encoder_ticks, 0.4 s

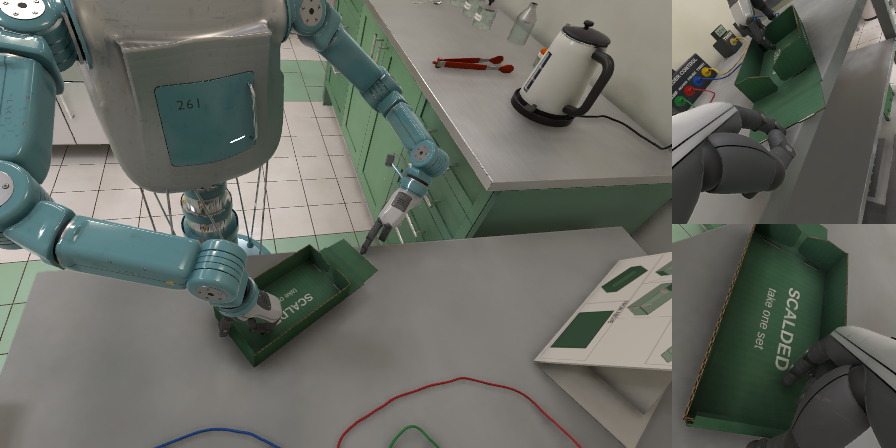R joints 77 26 -85 78 79 -68 -23, 517 -112 29, -9 -34 -94, 27 90 -35, 39, tips 16 10 124, 15 85 125, 6 44 74. L joints 22 49 -22 95 86 -64 -51, 445 271 1, -1 -13 -99, -45 88 -11, 0, tips 32 -78 95, 28 -110 122, 5 -40 64. Torso joints 307. Base. Camera 824 -227 695, -50 46 -74, 55 82 14
2927,2339,1085,2931,2950,1280,1785,39,16,10,124,15,85,125,6,44,74,2300,2609,1794,3133,3028,1319,1465,0,32,-78,95,28,-110,122,5,-40,64,307,0,0,2048

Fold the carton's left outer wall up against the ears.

2921,2327,1075,2911,2945,1278,1782,50,16,10,124,15,104,123,7,44,74,2312,2597,1782,3133,3013,1318,1483,0,32,-78,95,29,-111,121,5,-40,64,306,0,0,2048
